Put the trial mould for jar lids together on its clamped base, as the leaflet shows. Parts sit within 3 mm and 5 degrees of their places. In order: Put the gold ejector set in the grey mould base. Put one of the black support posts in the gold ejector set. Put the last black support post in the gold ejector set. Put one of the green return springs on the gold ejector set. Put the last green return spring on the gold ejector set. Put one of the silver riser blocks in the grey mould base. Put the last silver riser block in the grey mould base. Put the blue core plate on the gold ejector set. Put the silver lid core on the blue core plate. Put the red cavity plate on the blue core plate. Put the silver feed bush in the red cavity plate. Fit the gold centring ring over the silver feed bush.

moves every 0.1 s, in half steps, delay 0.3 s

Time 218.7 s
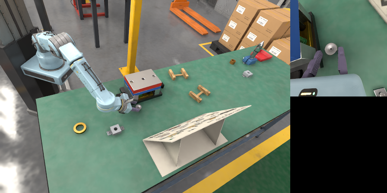C548 R510686389580555526530500405044e415621424

R506506503
R506506503
R506506503
R506506503
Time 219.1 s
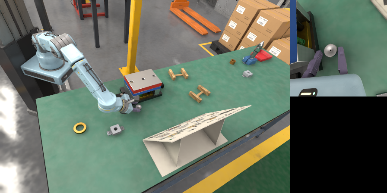C548 R511688389580555525530500405044e416622424

hold
hold
R500500500499500498480
hold
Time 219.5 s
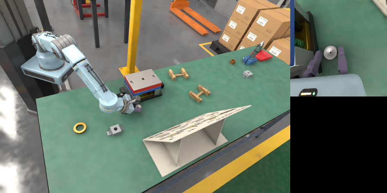C548 R513689390580555526530500405044e417623424

R500500500
hold
hold
hold
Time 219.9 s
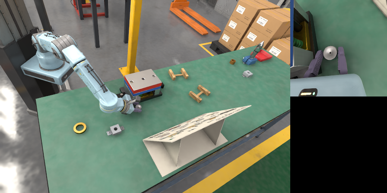C548 R513689390580554525530500405037e417623424

hold
hold
R500476500
R500448500e491474508
R500418500e487460514
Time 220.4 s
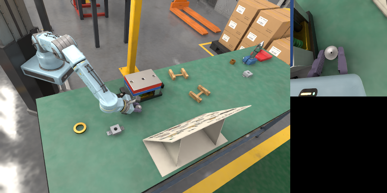C548 R513689390580554525530500405035e417623424

R503404501e489456520
R508394509500504500500e492450530
R516398521500508500500e497450539
R533422546500516500500e506446554
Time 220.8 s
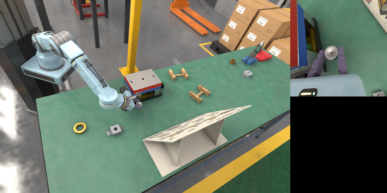C548 R513679390580554525530500405035e416618426

R544448569500526500500e510440570
R530468589500530500500
R505476596500528500500
R482484598500524500500
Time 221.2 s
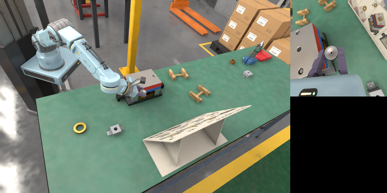C548 R517658395581554520524500403034e415607434

R473492589500520500500
R477508560500514500500
R487522533499508503500
R495520512
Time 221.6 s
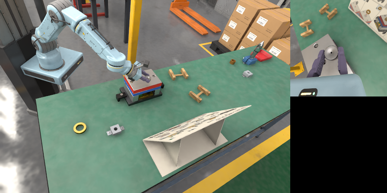C548 R519653415584554503503500400035e412592451

hold
hold
hold
R500500500
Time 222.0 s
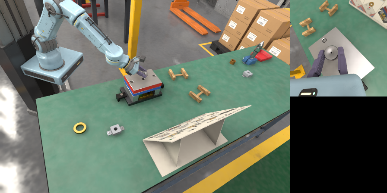C548 R516656424584555496496499400035e408587454

R497504499502500499500
R496508498
R497508495
R498508497
R497510499
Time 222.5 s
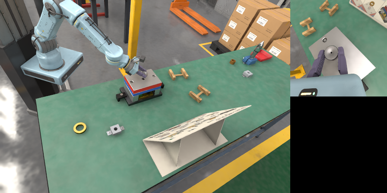C548 R516656424584555497496500400035e408587454

R498510501
R500510500
R500510500
R500510500
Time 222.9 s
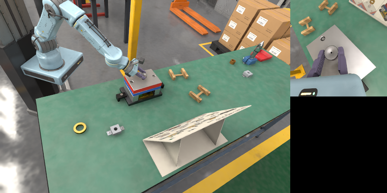C548 R515658423584555497496500400035e408588453

R500510500
R500508500
R500508500
R500508500
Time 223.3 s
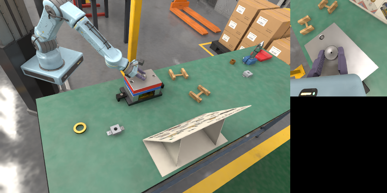C548 R515661424584555497496500400035e409589452

R500506500
R500506500
R500506500
hold
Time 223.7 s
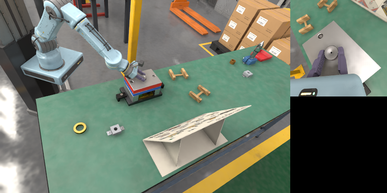C548 R515662424584555497496500400035e410590451

hold
R502504499501500502510
R499500498501500502507
R489488497
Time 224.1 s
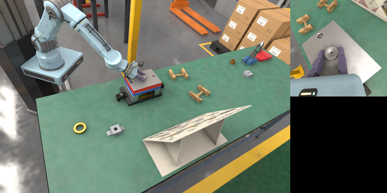C548 R515663424584554497496500400035e410590451

R474476494500502500500
R456466491500504500500
R442470480500508500506
R429488460500518500500
